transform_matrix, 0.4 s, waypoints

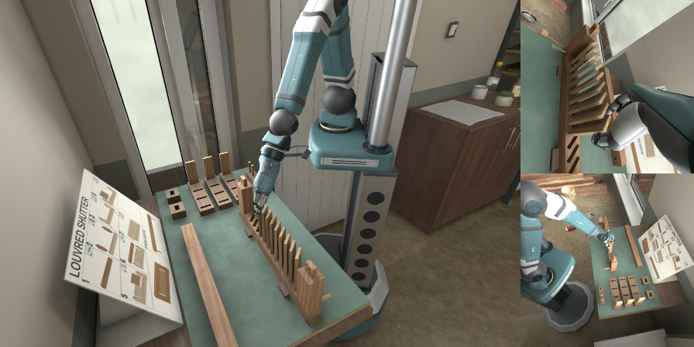R 277 426 162, 24 -4 -97, 17 99 0, 25, tips 15 19 124, 15 73 126, 6 45 63. Base. Camera 146 1014 649, 18 -83 -53, -98 -18 -5
matrix: -0.958 0.166 0.235 0.277 0.161 0.986 -0.040 0.426 -0.239 -0.001 -0.971 0.162; gripper: 0.025; thumb: 0.015 0.019 0.124; index: 0.015 0.073 0.126; middle: 0.006 0.045 0.063
base: 0.000 0.000 0.000

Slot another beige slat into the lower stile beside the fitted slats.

matrix: -0.957 0.175 0.233 0.277 0.170 0.985 -0.041 0.426 -0.237 0.000 -0.972 0.165; gripper: 0.028; thumb: 0.015 0.016 0.124; index: 0.015 0.076 0.126; middle: 0.006 0.043 0.073
